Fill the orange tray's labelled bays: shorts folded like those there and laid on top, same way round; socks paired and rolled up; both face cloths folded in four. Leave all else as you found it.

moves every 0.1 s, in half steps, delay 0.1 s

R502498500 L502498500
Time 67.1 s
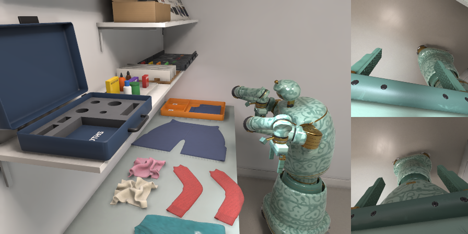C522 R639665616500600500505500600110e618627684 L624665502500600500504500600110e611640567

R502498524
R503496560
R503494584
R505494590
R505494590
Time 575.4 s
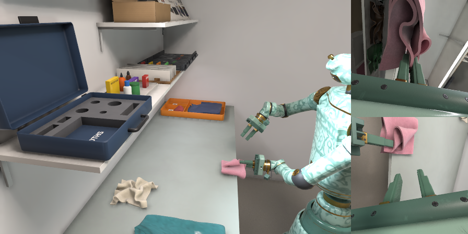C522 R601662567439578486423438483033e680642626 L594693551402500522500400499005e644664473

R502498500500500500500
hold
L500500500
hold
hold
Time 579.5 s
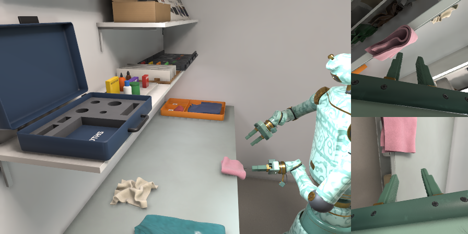C522 R610670568424564491436423492052e698649626 L606688529403516520475434429029e651672446

R506512491500506508500 L501490473530496488500
R508510490500506508500 L496490470530494488500
R508510490500506508504 L494492469528492486500
R509510492500506508500 L492490471528490486500
R507512493500506508500 L492490471530492486500
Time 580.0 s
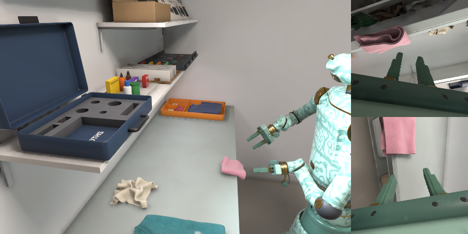C522 R612673566419558495442418495056e702654623 L605685521405523520472460413029e654673437

R508512490500506508500 L492490469530492488500
R508510490500506508504 L492490469528492486500
R507510493500506508500 L492490471528490486500
R506512491498506509500 L492490471530490486500
R504510489500506508500 L492492471530492486500
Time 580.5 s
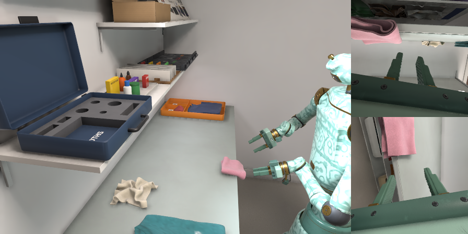C522 R614676563414551499449414499060e707658618 L602683513407531520476489404029e657673430

R501510485499506506500 L492490469528492488500e502492469
R497512484499506506500 L492490469528492486500
R495512485501504506503 L492490471530492486500
R493510485501504506500 L492490473530492486500
R492510483501504506504 L492490471528490486500
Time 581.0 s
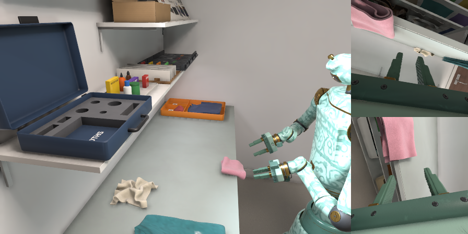C522 R613679559411546504454411501063e708664612 L600681505410537523483519403029e658670421

R494512483501504506500 L492490471528492486500
R494512483501506506500 L492490471528492486500
R494510483499506506500 L492490471528490486500
R494510483499504506500 L490488471528490486500
R492512483501504506500 L488490472526488487500
